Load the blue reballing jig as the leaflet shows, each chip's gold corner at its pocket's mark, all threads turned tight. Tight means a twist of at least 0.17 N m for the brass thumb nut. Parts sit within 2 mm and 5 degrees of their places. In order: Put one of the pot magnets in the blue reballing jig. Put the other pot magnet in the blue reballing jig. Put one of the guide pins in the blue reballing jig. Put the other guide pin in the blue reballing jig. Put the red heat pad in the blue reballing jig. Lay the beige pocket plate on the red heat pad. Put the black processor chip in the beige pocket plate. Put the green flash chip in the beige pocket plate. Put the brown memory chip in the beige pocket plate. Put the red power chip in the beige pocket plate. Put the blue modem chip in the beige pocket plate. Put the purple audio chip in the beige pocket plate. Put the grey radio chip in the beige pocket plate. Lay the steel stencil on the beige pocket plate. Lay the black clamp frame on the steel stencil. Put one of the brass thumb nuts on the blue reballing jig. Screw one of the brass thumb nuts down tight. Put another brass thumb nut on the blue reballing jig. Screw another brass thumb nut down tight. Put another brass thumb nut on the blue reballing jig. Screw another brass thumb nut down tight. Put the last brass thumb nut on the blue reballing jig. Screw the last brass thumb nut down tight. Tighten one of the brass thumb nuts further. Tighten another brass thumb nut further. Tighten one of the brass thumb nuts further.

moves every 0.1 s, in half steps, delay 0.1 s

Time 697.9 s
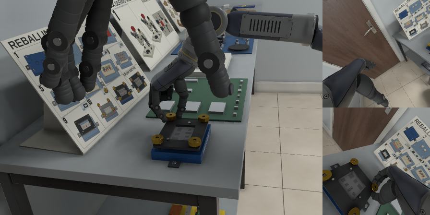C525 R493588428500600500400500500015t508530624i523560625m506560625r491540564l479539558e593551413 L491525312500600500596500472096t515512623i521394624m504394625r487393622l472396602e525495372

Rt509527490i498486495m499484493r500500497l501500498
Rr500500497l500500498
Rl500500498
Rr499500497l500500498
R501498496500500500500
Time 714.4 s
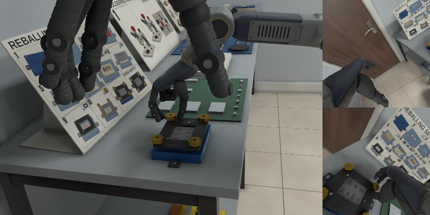C525 R494588427500600500403500525043t513521624i524582625m505576627r490541566l478539560e596551412 L491525312500600500596500472096t515512623i521394624m504394625r487393622l472396602e525495372

Rt502503500i500494500m501493498
Rt500504501i500488500
Rt499502502i500496500m500499500
Rt500511499i499494499m500494498r500500499l501500499
Rt499503500i500497500m500499500r500500501l501500500
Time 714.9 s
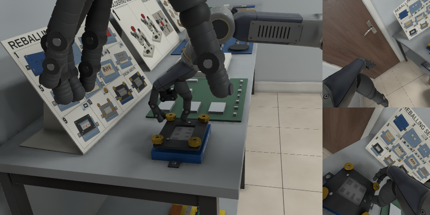C525 R494588427500600500403500525038t516519624i524573625m506570625r490541566l478539560e596551412 L491525312500600500596500472096t515512623i521394624m504394625r487393622l472396602e525495372

Rt499503500
Rt500506499i500497499m500497499r500499500l500500499
Rt502521494i499491497m500489496r500500497l500500498
R501496499t503528491i498488497m500486495l501500497
R501484499t499492502i500503501m500502501r500500499l501500500
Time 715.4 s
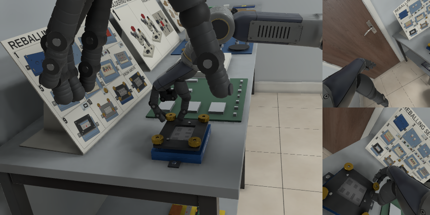C525 R494588427500600500403500525018t516533622i523565623m506567624r490540564l479539558e596551412 L491525312500600500596500472096t515512623i521394624m504394625r487393622l472396602e525495372

R500472492i501506502m500503501r500500502l500500502
R492468471t497486503i501506502m500503501l500500502
R485476445500496500500t499494501r500500502
R476488423500494500500t500499500i500499500m500501500
R470498415500494500500t500502500i500499500m500499500
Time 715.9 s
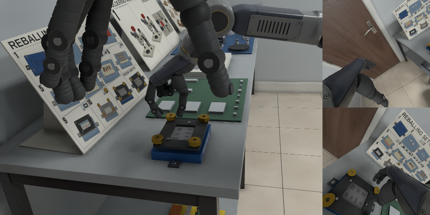C525 R491582418500600500403500523034t515522625i524571626m506570626r490540566l479539559e592551413 L492525312500600500596500472096t515512623i521394624m504394625r487393622l472396602e525495372

R475502422500496500500
R481502438500498500500m500499500
R489506459500498500500
R496510477
R498506490
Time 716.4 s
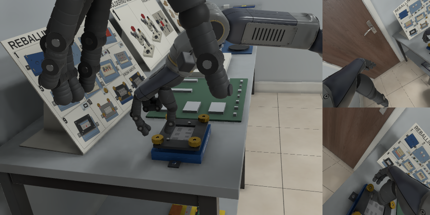C525 R485584402500600500402500520031t515524625i524570626m506569626r490540566l479539559e586550413 L491525312500600500596500472096t515512623i521394624m504394625r487393622l472396602e525495372

R500500497
hold
hold
R504514501
R504528504
R503522503
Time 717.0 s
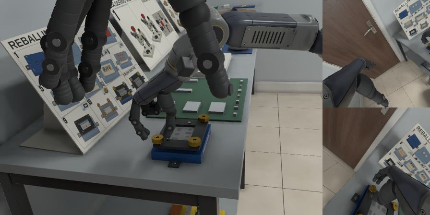C525 R485586401500600500402500520031t515524625i524570626m506569626r490540566l479539559e587550413 L491525312500600500596500472096t515512623i521394624m504394625r487393622l472396602e525495372

hold
hold
hold
Rt500506500i500493500m500494500
hold
